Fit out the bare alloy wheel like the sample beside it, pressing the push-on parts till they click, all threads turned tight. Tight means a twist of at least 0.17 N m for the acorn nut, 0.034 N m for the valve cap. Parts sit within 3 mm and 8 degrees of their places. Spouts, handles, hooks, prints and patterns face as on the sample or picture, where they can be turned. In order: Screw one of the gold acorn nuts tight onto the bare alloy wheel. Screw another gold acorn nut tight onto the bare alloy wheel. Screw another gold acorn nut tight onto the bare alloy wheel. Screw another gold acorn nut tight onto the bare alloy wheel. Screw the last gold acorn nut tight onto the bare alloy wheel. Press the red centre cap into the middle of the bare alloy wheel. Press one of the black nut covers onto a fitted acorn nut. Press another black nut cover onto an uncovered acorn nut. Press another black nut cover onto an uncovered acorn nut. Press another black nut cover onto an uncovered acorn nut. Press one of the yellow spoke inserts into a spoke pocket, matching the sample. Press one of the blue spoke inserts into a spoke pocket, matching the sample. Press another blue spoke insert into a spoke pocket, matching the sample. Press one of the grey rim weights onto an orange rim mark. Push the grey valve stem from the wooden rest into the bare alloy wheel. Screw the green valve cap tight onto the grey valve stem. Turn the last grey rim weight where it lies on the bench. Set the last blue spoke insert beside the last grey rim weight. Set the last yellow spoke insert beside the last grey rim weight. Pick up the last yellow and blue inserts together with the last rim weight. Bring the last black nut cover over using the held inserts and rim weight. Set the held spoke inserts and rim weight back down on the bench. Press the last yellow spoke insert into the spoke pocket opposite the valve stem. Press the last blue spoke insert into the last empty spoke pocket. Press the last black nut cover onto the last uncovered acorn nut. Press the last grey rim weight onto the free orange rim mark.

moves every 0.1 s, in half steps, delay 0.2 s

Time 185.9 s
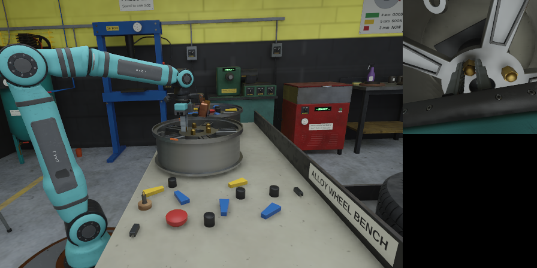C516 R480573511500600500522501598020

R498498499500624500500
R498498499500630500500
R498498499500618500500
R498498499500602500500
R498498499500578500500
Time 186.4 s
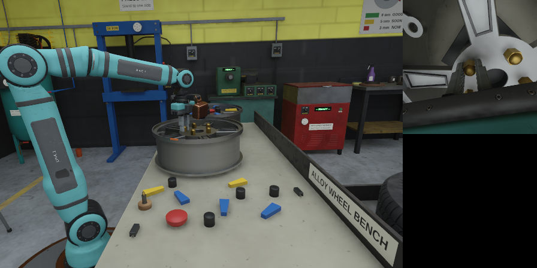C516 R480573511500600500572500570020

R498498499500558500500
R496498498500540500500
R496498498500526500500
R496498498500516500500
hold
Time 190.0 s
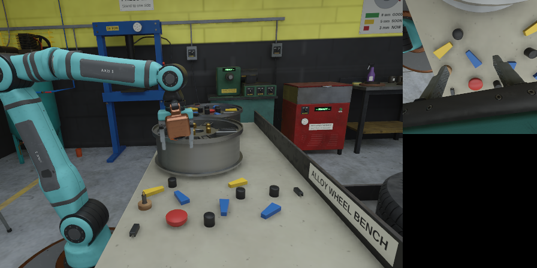C516 R479570436500600501599500512081

R500576375
R499576377
R499572381
R498564396
R499554412
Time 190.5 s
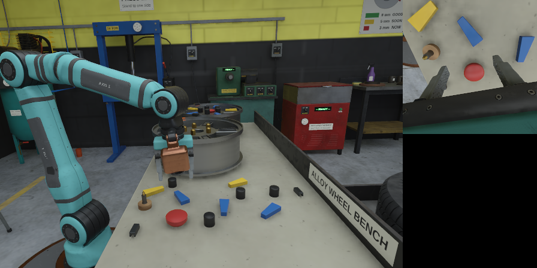C516 R480585411500600501599500510081

R497540434
R497528452
R497516474
hold
hold
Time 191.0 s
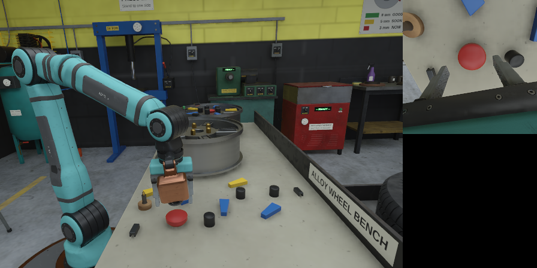C516 R480595395500600501599500510081

R498498499
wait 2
R502514501
R505530503
R505546503
R504550502
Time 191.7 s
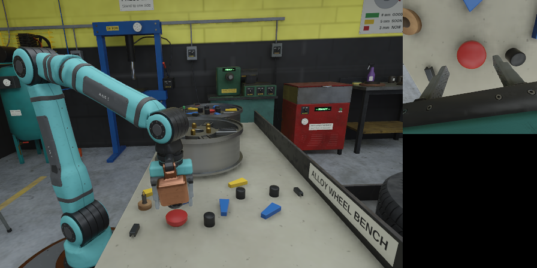C516 R480596395500600500599500510081

R499542502
R497530501
hold
R496504498
R498500499
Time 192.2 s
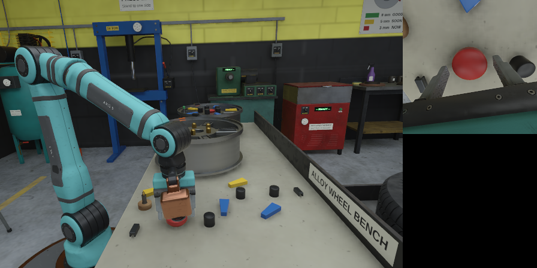C516 R481605395500600500599500510081

R498500499500500500460
R498498499500500500460
R498498499500500500460
R498498499500500500490
R498498499500500500490
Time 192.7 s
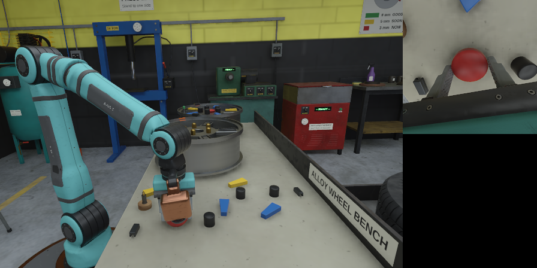C516 R481606395500600500599500510061

R498498499500500500490
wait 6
R498478504
R499458511
R501432534
R505418558
R507410584
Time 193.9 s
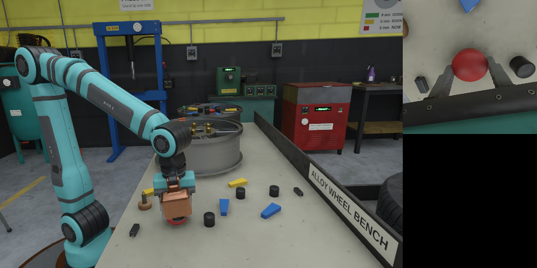C516 R481604396500600500599500510060

R509410598
R512414606
R512416611
R514418612
R511418613
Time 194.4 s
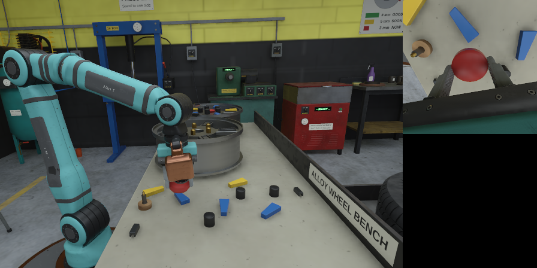C516 R483587412500600499599500510060

R511418613
R511418613
R512422615
R515430619
R516442626
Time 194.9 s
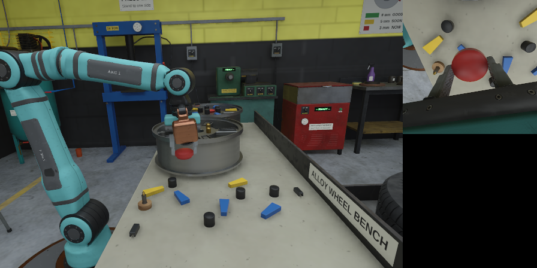C516 R485571433500600499599500510060

R516454631
R514468634
R516480635
R517490638
R517496638
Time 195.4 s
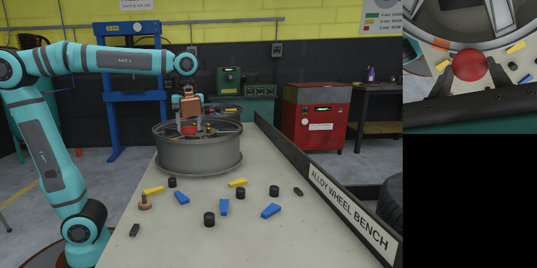C516 R489558462500600499599500510060

R516504639
R517510638
R516520635
R514530625
R510544601
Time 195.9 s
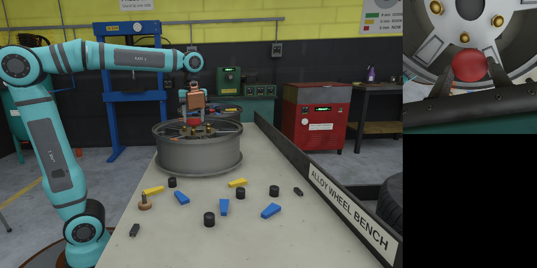C516 R492557487500600499599500510060

R508552573
R504552542
R501542521
R499524506
hold
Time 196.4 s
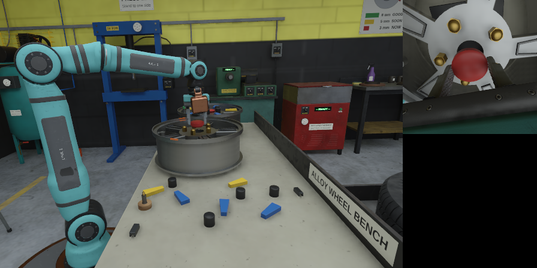C516 R495566510500600500599500510060

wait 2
R498498499
R498502499
R498504499
R498508499
R498508499
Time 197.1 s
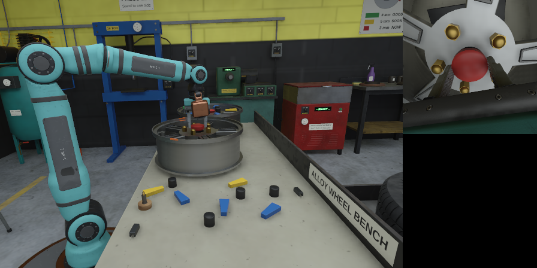C516 R495570511500600500599500510060

R498510499
R498510499
R498510499
R498508499
R498506499
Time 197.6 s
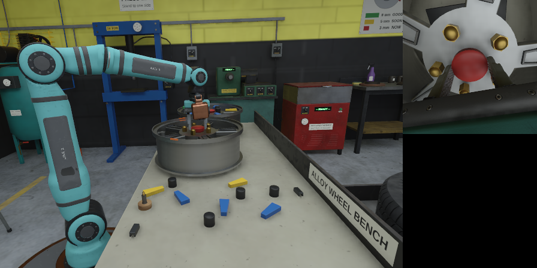C516 R495572511500600500599500510060

hold
hold
R498508499
R498516499
R498522499
R498528499
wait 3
R498534499
R498540499
R498542499
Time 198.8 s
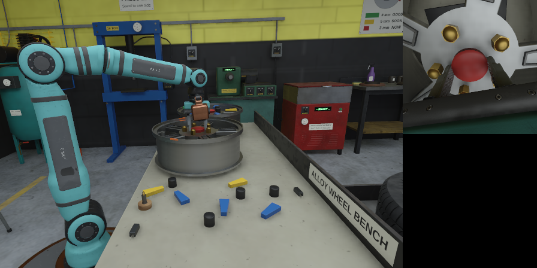C516 R495573511500600501599500510060

hold
hold
hold
R498520499
R498504499
R498498499
R498494499
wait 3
R498496499500500500500
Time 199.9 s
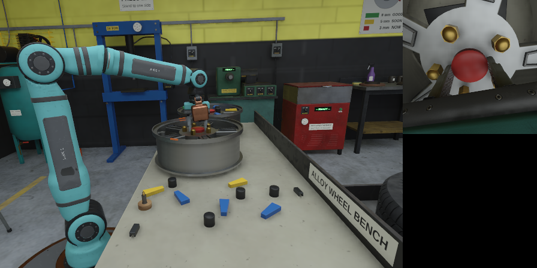C516 R495574511500600501599499510060

hold
hold
hold
R498498499500500500510
R498498499500500500509
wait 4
R497476496
R500454491499500502500
R511430470
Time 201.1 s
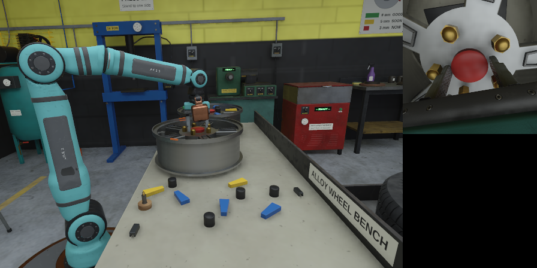C516 R495574511500600501599500510069

R522426442
R536440409
R544458388500500500480
R550478377
R552488372498500499500
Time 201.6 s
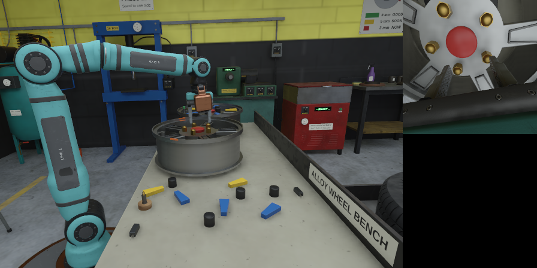C516 R499561501499600500599500510069

R553494370
R553498370
R553502370
R553506370
R552518372
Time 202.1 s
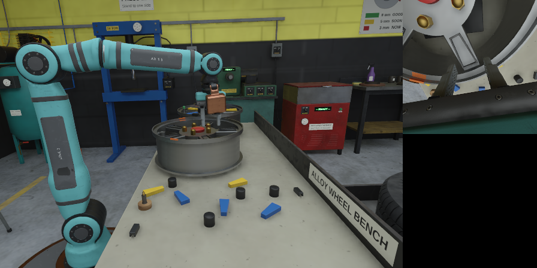C516 R510559475499600501599501511049

R550534377
R545558386
R541576395
R537594407
R534602414
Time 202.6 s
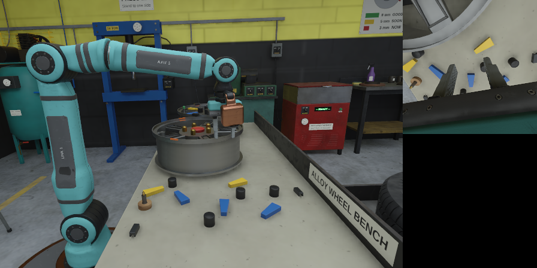C516 R521566449499600500599501510049

R530606421
R529604427
R524592438
R519578447
R512556461
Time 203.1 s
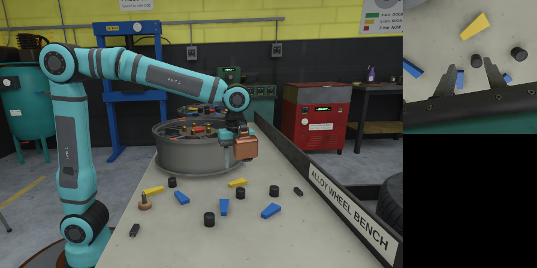C516 R529587432499600500599501511049

R509538473
R505518485
hold
hold
hold
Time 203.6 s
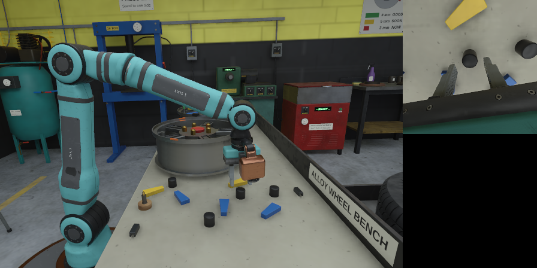C516 R531597426500600500599500510049

R496514498
R496530498
R496540498
R498538499
R498528499
R498520499
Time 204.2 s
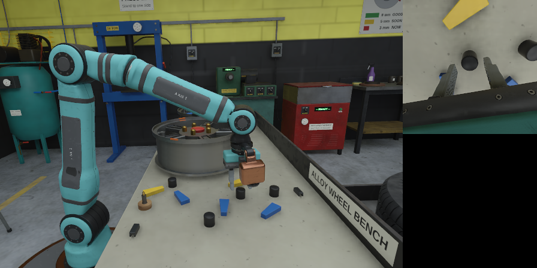C516 R531602425500600500599500510049

hold
hold
R497498501
R497498501501502498460
R497498501501502498460
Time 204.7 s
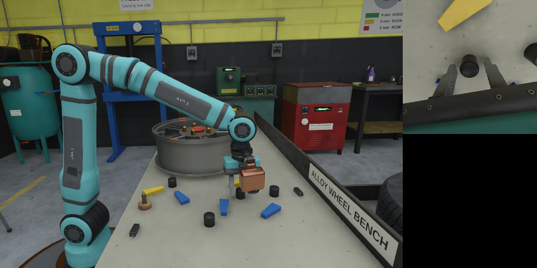C516 R531606425500600500599500510049

R498498499500500500460
R498496499500500500469
hold
hold
hold
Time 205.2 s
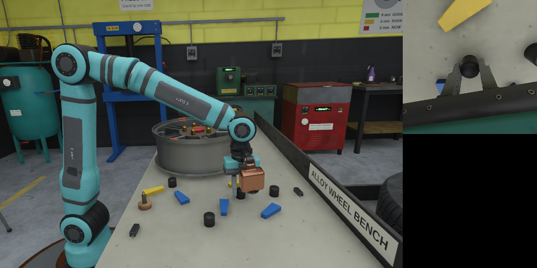C516 R531606425500600500599500510031

hold
R498480499
R496458503
R489428513
R480408528
R471398546
R463394562
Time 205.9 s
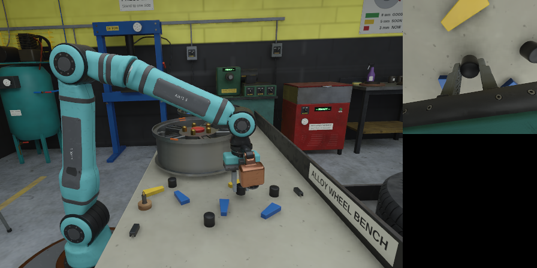C516 R531601426500600500600500510031

R457398573
R453400577
R451404581
R450404582
R450406582
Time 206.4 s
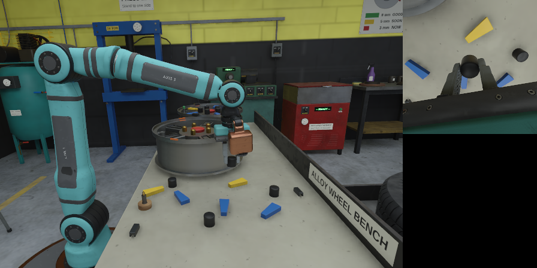C516 R524580438500600499600500510031

R449410584
R445420589502498501500
R441430596
R438448603
R434464610
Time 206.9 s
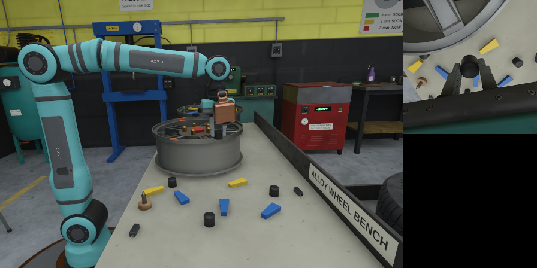C516 R514561456500600499600500510031

R432480614
R432494614
R434508610
R438520603
R448532586
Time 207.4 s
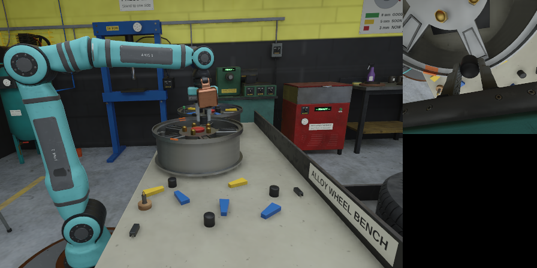C516 R501554479500600499599500510031

R461540565
R475540541
R485534522
R493520510
R496510503
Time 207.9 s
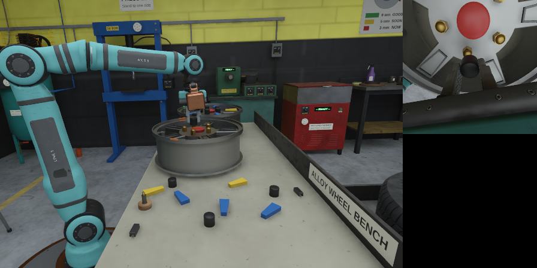C516 R491560496500600500599500511031

hold
hold
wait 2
R498500499
R498504499
R498508499
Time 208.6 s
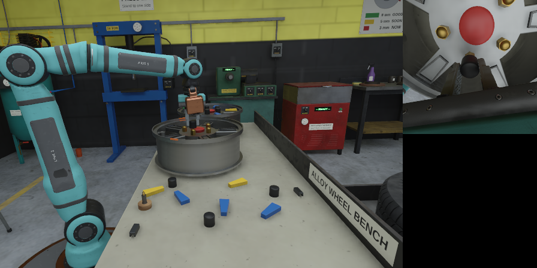C516 R490563497500600500599500511031

R498510499
R498512499
R498512499
R498512499
R498512499
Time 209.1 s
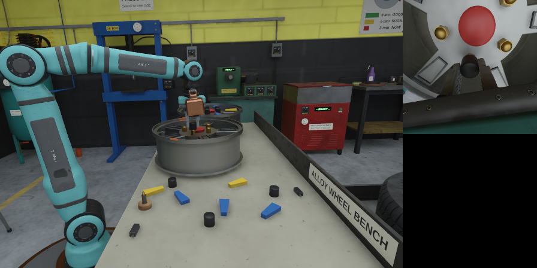C516 R490565497500600500599500511031

R498512499
R498512499
R498512499
R498512499
R498512499
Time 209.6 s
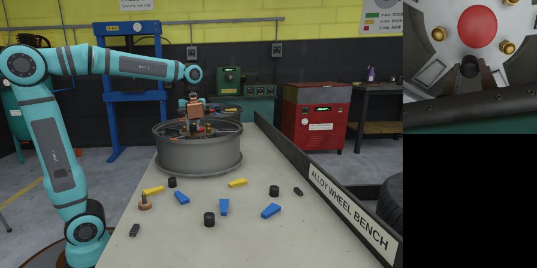C516 R490568497500600500599500511031

R498512499
hold
R498504499
hold
hold
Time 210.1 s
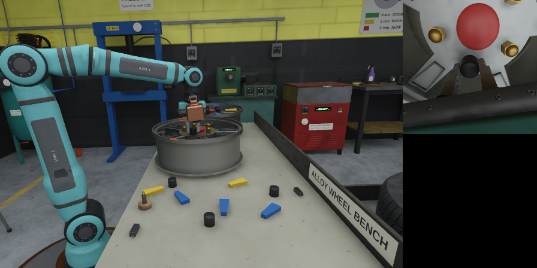C516 R490571497500600500599500511031

R498506499
R498510499
R498514499
R498516499
hold
R498518499
hold
hold
R498524499
R498528499
R498530499
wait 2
